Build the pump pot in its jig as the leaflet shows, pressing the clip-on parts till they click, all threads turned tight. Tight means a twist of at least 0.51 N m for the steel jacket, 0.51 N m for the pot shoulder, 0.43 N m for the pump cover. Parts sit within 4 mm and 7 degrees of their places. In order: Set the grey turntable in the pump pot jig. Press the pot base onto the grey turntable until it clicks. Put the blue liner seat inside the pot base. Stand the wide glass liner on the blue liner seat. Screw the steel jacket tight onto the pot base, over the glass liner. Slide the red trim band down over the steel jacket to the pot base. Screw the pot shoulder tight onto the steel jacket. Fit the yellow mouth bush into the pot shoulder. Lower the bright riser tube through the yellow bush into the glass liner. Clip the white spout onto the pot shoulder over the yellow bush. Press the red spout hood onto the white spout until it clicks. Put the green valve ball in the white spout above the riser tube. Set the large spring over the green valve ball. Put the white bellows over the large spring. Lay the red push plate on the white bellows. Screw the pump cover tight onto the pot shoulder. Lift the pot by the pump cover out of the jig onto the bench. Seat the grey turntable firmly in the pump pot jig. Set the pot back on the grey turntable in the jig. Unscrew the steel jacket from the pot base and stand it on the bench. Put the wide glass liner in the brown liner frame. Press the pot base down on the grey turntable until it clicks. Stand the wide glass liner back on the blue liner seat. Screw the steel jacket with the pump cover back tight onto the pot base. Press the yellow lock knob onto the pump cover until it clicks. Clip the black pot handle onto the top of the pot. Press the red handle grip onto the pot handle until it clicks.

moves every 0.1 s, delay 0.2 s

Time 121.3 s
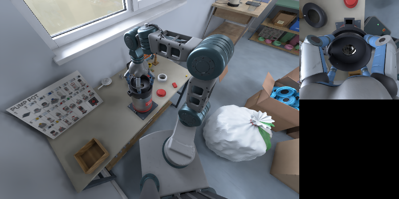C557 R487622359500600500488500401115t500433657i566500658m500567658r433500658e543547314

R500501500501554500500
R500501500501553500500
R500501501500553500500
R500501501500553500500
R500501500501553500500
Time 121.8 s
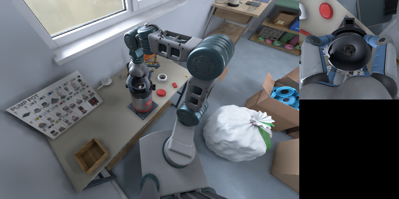C557 R487622359500600500411500454115t500433657i567500658m500567658r433500658e542547314

R500501500500553500500
R500501501500553500500
R500502501500553500500
R500501500500553500500
R500501501500553500500
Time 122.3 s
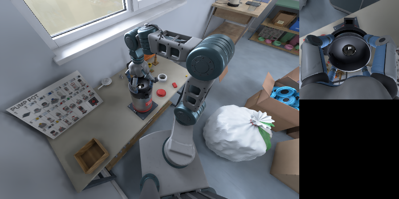C557 R487622359500600500413499550115t500433657i567500658m500567658r433500658e542546313

R500501501500553500500
R500501500500553500500
R500501500500553500500
R500501500500553500500
R500501501500553500500
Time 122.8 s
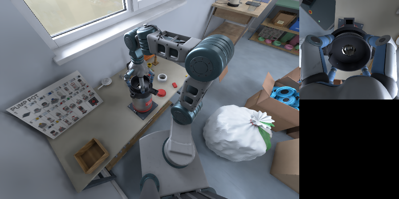C557 R487623359500600501495499600115t500433657i566500658m500567658r433500658e540546311

R500501501500553500500
R500501500500553501500
R500501500500553501500
R500501500500553500500
R500501500500553500500
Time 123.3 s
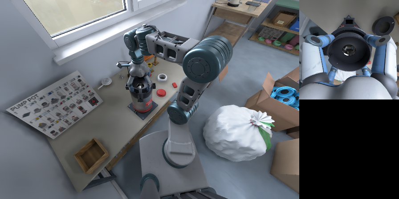C557 R487623359500600500581500558115t500433657i566500658m500567658r433500658e538546309

R500501500500553501500
R500501501500553501500
R500500501500546500500
R500500500500526500500
R500500500501508501500
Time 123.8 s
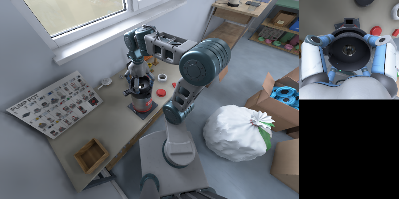C557 R487623359500600500593499464115t500433657i566500658m500567658r433500658e535546307

hold
hold
R500501501500500500500t500517500i473500498m500473498r527500498
Rt500504500i494500500m500494500r506500500
R500500500t500498500i502500500m500502500r498500500
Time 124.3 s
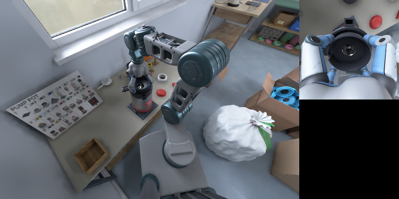C557 R487623359501600500587500451115t500433657i566500658m500567658r433500658e535546307

Rt500496500i504500500m500504500r497500500
Rt500493500i506500500m500506500r494500500
Rt500491500i509500500m500509500r491500500
Rt500494500i507500500m500506500r493500500
Ri504500500r497500500
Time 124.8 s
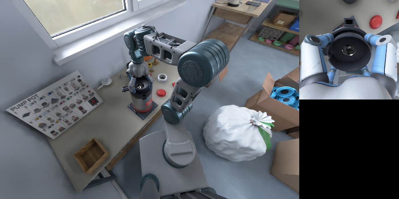C557 R487623359500600500587500451125t500427657i571500658m500572658r428500658e535546307

R500497500
R500489500
R500484500500493500500
R500489500500474500500
R500496500500456500500
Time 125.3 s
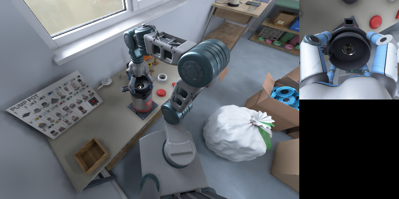C557 R487620359500600500588500452134t500423657i576500658m500576658r424500658e535546306

R500500500500449500500
R500500500500448500500
R500500500500447500500
R500500500500447500500
R500500500500448500500
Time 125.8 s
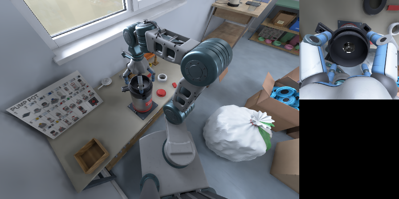C557 R487618359500600500594500533134t500423657i576500658m500576658r424500658e538546308

R501500500500448500500e506500507
R500500500500448500500
R501500500500448500500
R500500500500448500500
R500500500500448500500
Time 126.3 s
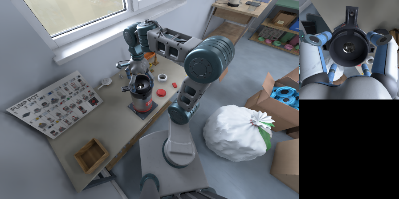C557 R487618359500600500525500597134t500423657i576500658m500576658r424500658e540546310

R500500500500448500500
R500500500500448500500
R500500500500448499500
R500500500500448500500
R500500500500448500500
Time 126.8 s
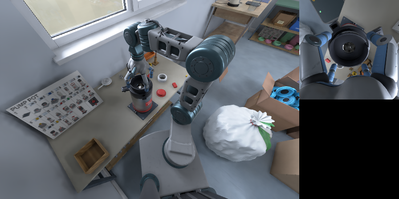C557 R487618359500600500433500574134t500423657i576500658m500576658r424500658e541546312

R500500500501448500500
R500500500501448500500
R500500500500448500500
R500500500500448500500
R500500500500448500500
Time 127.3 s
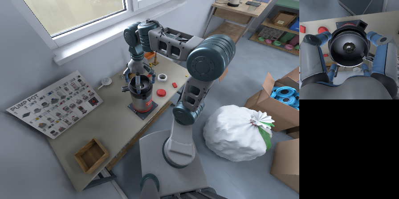C557 R487618359499600500401500486134t500423657i576500658m500576658r424500658e542546312

R500500500500448500500
R500503500500454500500
R500511500501474500500
R500516500501492500500
R500511500
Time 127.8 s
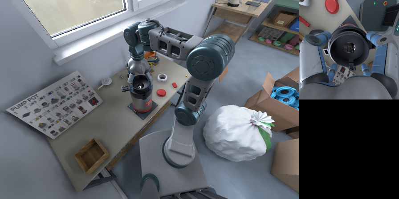C557 R487619359500600499449499414134t500423657i576500658m500576658r424500658e542546313

hold
hold
R500500500500500500500t500503500i499500500m500498500r502500500
R500500500t500512500i489500500m500489500r511500500
Rt500512500r511500500
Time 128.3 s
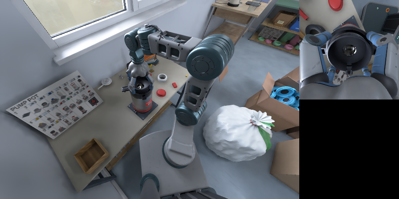C557 R487623359500600500451500413134t500423657i576500658m500576658r424500658e542547313

Rt500512500i489500500m500489500r511500500
Rt500499500i501500500m500501500r499500500
Rt500508500i490500500m500489500r511500500
Rt500519499i473500498m500472498r527500498
Rt500530496i457500493m500456493r543500493
Ri457500493m500456493r543500493
hold
Rt500528497
hold
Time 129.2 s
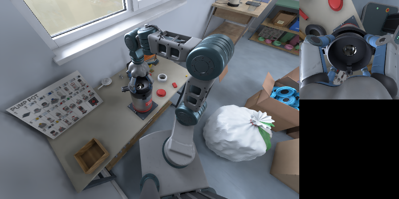C557 R487623359500600500451500413114t500434657i567500658m500568658r433500658e542547313

hold
R500500500500507500500
R500501500500527500500
R500501500500545500500
R500502500500553500500
R500502500500554500500
R500502500500554500500
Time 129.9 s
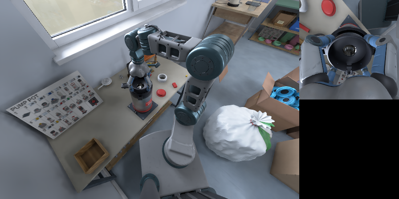C557 R487623359500600500417500444114t500434657i567500658m500568658r433500658e542546313

R500502500500554500500
R499501500500554500500
R499501501500553500500
R500502501500553500500
R500502500500554500500
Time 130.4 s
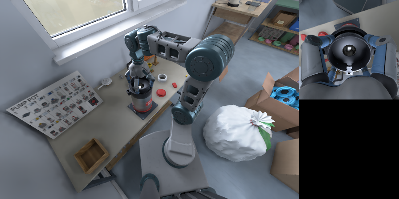C557 R487623359500600500408500540114t500434657i567500658m500568658r433500658e540546312

R500501501500554500500
R500501501500554500500
R500502501500554501500
R500502501500553501500
R500501501500553500500
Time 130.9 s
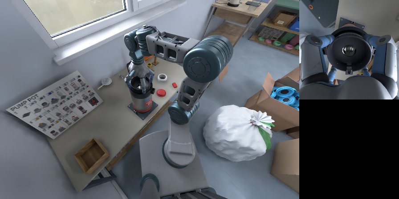C557 R487624359500600500485500599114t500434657i567500658m500568658r433500658e539546310

R500501501500554500500
R500501501500554500500
R500501501500551500500
R500502501500542500500
R501502501500533500500
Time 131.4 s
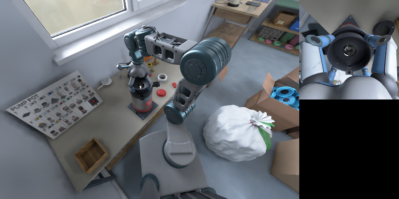C557 R487624359501600500575500566114t500434657i567500658m500568658r433500658e536546308

R501501501500526500500
R501501501500521500500
R501502500501518500500
R501502500501515500500
R501501501500513500500
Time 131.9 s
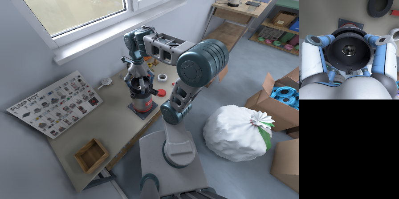C557 R487624359500600500598500519114t500434657i567500658m500568658r433500658e534546306

R500501501500511500500
hold
hold
Rt500525498i462501495m500461495r538501495
Rt500511500i483500500m500482500r517500500
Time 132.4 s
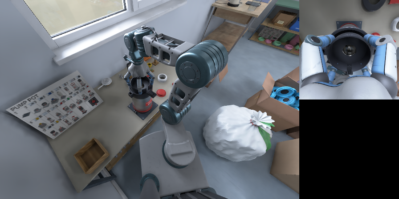C557 R487624359500600500600500504115t500434657i567500658m500568658r433500658e533546306

Rt500499500i501500500m500501500r499500500
R501501501t500497500i503500500m500503500r497500500
Rt500496500i504500500m500504500r496500500
Rt500489500i510500500m500510500r491500500
Rt500489500i508500500m500508500r490500500
Rt500494500i505500500m500504500r494500500
Rr499500500
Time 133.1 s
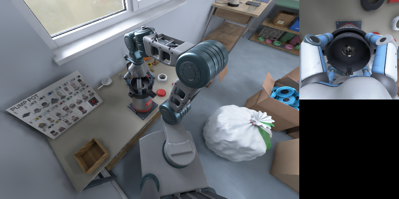C557 R487624359500600500600500502134t500423657i576500658m500577658r425500658e534546305

R500491500
R500480500t500501501
R500475499
R500478499t500501500
R500486500
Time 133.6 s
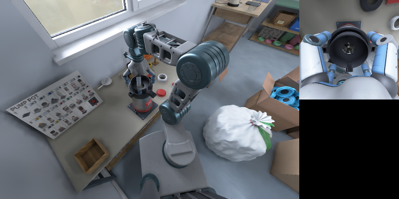C557 R487617359500600500600500502135t500423658i577500658m500577658r423500658e534546304

hold
R500499500
hold
hold
R500492500
R500481500
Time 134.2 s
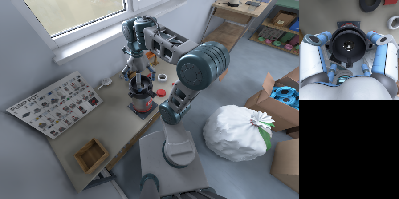C557 R487614359500600500600500502134t500424657i577500658m500577658r423500658e534546304

R500476500
R500479500
R500487500
R500495500
hold
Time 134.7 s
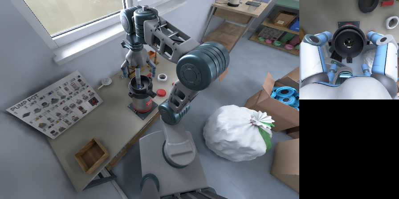C557 R487604359500600500600500502134t500424657i577500658m500577658r423500658e534546304

hold
B498500500
B487500500
B473500500
B463500500
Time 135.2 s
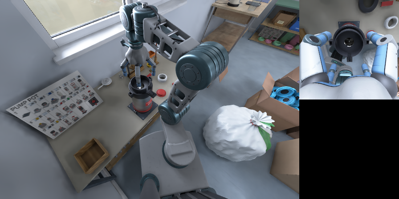C557 R487604358500600500600500502134t500424657i577500658m500577658r423500658e534546302

B463500500
B474500500
B490500499
B499500493
B501500483
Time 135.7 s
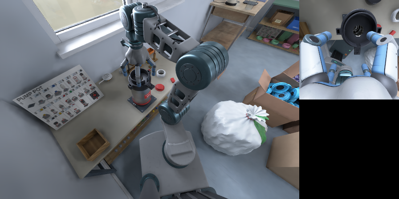C557 R487603359500600500600500502134t500424657i577500658m500577658r423500658e533546305

B500500472
R501499500 B500500462
R501500501500501500500 B500500453
R501500501 B500500445
B500500438
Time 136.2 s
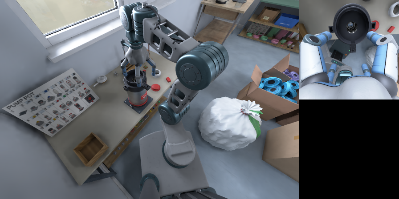C557 R487604359500600500600500502134t500424657i577500658m500577658r423500658e535546304

B500500433
B500500428
B500500424
R501500500 B500500422
B500500422
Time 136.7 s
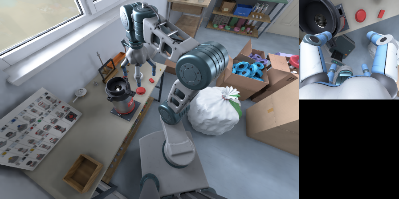C557 R487604359500600500600500501134t500424657i577500658m500577658r423500658e535546304

B500500422
B500500424
B500500428
B500500434
B500500440
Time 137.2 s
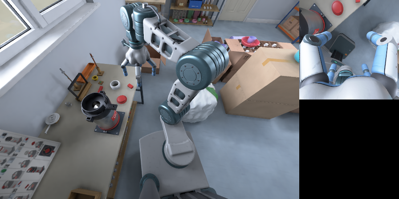C557 R487604359500600500600500501134t500424657i577500658m500577658r423500658e535546304

B500500447
R499500500 B500500455
B500500464
B500500474
B500500485
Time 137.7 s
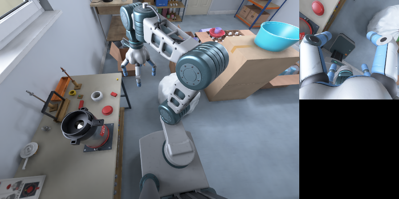C557 R487604359500600500600500501134t500424657i577500658m500577658r423500658e534546304

R499500499 B502500495
B511500500
B525500501
B539500501
B547500500
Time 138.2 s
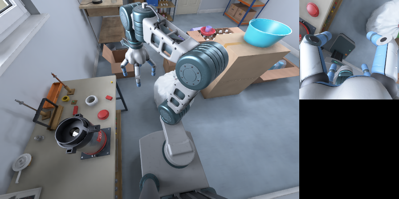C557 R487603359500600501600500501134t500424657i577500658m500577658r423500658e533546307

B548500500
B542500500
B530500500
B514500501
B506500505
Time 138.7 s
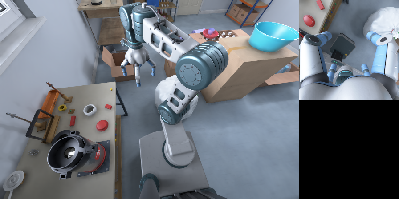C557 R487604359500600500600500501134t500424657i577500658m500577658r423500658e533546304

B507500514
B513500525
R499501502500499500500 B520501535
R499500500 B525501545
B529502552
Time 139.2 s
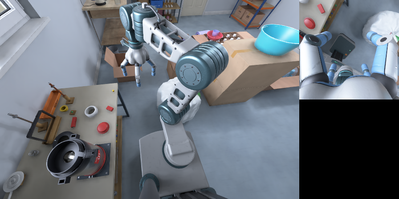C557 R487604359500600500600500501134t500424657i577500658m500577658r423500658e532546305

B534502559
R499501500 B538502565
B541503570
R499500499 B543503575
B544503576
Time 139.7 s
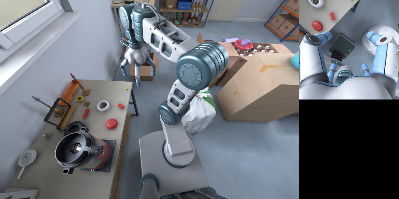C557 R487604359500600500600500502134t500424657i577500658m500577658r423500658e531546306

B544503577
B544504577
B543503575
B541503569
B538503565
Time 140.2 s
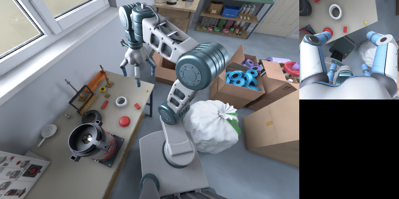C557 R486604358500600500600500502134t500424657i577500658m500577658r423500658e532546306

B535503560
B531502552
R501500500 B526502543
B520501534
R501499500 B515501524
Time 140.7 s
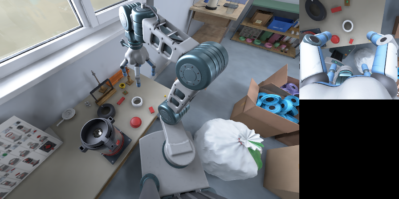C557 R486604358500600500600500502134t500424657i577500658m500577658r423500658e532546305

B509501515
hold
R501499499
hold
hold
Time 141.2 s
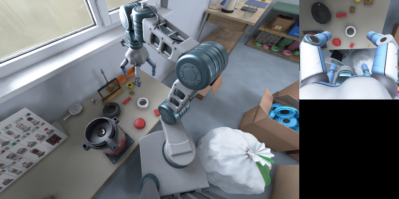C557 R487604359500600500600500502134t500424657i577500658m500577658r423500658e534546304

hold
hold
hold
hold
R494508509t500508500i494500500m500493500r507500500
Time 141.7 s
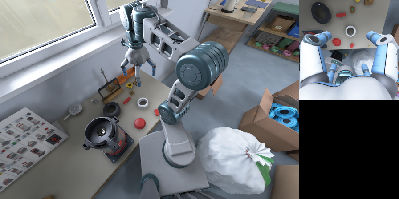C557 R487604359500600500600500502134t500424657i577500658m500577658r423500658e533546304

R488517519t500513500i489500500m500489500r512500500
R483525528500501500500t500513500i489500500m500489500
R480530532500502500500t500512500i489500500m500489500r511500500
R478533535500502500500t500512500i489500500m500489500r511500500
R477535537501502501500t500512500i489500500m500488500r512500500
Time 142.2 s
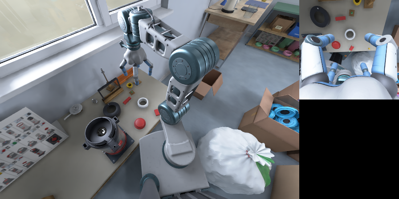C557 R482610366500600500600500501115t500435657i569500658m500568658r432500658e528546310

R478536537501503501500t500511500i489500500m500488500r512500500
R479536535501503501500t500505500i488500500m500488500r511500500
R479538534501502500500t500504500i495500500m500495500r505500500
R479539534501502500500i495500500m500495500r505500500
R479540533501503501500t500504500i495500499m500495499r505500499
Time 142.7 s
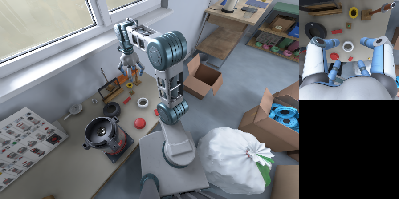C557 R470631387501600499600499496081t500451657i552500658m500551658r449500658e510553332

R479541532501503501500t500510498i485500497m500485497r515500497
R481543530t500500501i498500500m500499500r501500500
R482545528501502500500t500497500
R484546524501503501500
R487546520t500498500
